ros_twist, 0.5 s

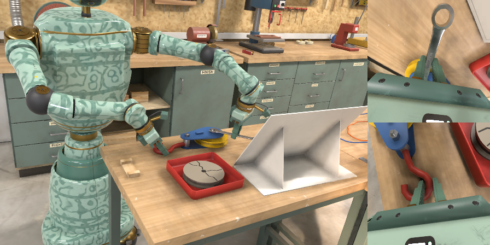R 477 162 16, 12 59 -80, 98 -20 0, 21. L 550 445 65, -16 -4 -99, 44 -90 -3, 17. Base. Camera 1437 -413 622, -76 52 -40, 53 84 8

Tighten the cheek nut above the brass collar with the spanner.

right_twist: {linear: {x: 0.000, y: 0.000, z: 0.000}, angular: {x: 0.00, y: 0.00, z: 0.00}}
right_gripper: {position: 0.000}
left_twist: {linear: {x: 0.020, y: -0.078, z: -0.001}, angular: {x: -0.01, y: 0.00, z: -0.80}}
left_gripper: {position: 0.000}
cmd_vel: {linear: {x: 0.000, y: 0.000}, angular: {z: 0.000}}
